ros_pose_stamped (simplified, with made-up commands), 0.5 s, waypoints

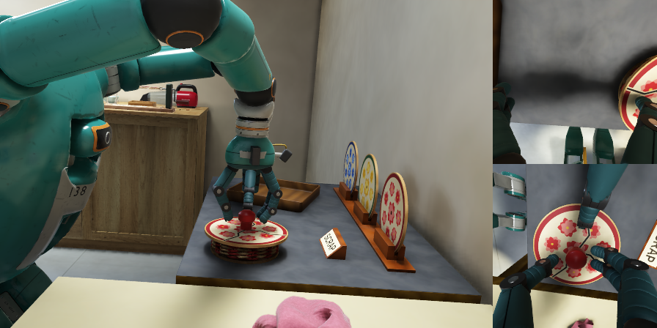R 462 -43 73, -1 1 -100, 97 26 0, 47, tips 0 -33 145, 12 31 146, -12 32 147. L 463 103 46, -1 5 -100, 1 -100 -5, 126, tips 0 94 132, 12 -94 134, -12 -94 134. Base. Camera 486 -883 338, -3 98 -20, 100 5 6
right_pose: {position: {x: 0.4622, y: -0.0435, z: 0.0735}, orientation: {x: -0.609, y: -0.793, z: -0.001, w: 0.005}}
right_gripper: {position: 0.0474}
right_thumb: {thumb_x: 0.0000, thumb_y: -0.0330, thumb_z: 0.1454}
right_index: {index_x: 0.0115, index_y: 0.0315, index_z: 0.1464}
right_middle: {middle_x: -0.0115, middle_y: 0.0315, middle_z: 0.1465}
left_pose: {position: {x: 0.4628, y: 0.1035, z: 0.0465}, orientation: {x: -1.000, y: -0.004, z: 0.004, w: 0.027}}
left_gripper: {position: 0.1261}
left_thumb: {thumb_x: 0.0000, thumb_y: 0.0942, thumb_z: 0.1324}
left_index: {index_x: 0.0115, index_y: -0.0936, index_z: 0.1343}
left_middle: {middle_x: -0.0115, middle_y: -0.0936, middle_z: 0.1343}
base: {forward: 0.0000, left: 0.0000, turn_left: 0.000}

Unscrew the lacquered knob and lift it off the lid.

right_pose: {position: {x: 0.4629, y: -0.0424, z: 0.0728}, orientation: {x: -0.935, y: -0.355, z: -0.001, w: 0.003}}
right_gripper: {position: 0.0383}
right_thumb: {thumb_x: 0.0000, thumb_y: -0.0280, thumb_z: 0.1454}
right_index: {index_x: 0.0115, index_y: 0.0265, index_z: 0.1464}
right_middle: {middle_x: -0.0115, middle_y: 0.0265, middle_z: 0.1465}
left_pose: {position: {x: 0.4627, y: 0.1037, z: 0.0454}, orientation: {x: -1.000, y: -0.004, z: 0.004, w: 0.031}}
left_thumb: {thumb_x: 0.0000, thumb_y: 0.0928, thumb_z: 0.1340}
left_index: {index_x: 0.0115, index_y: -0.0940, index_z: 0.1341}
left_middle: {middle_x: -0.0115, middle_y: -0.0940, middle_z: 0.1341}
base: {forward: -0.0002, left: 0.0000, turn_left: 0.000}
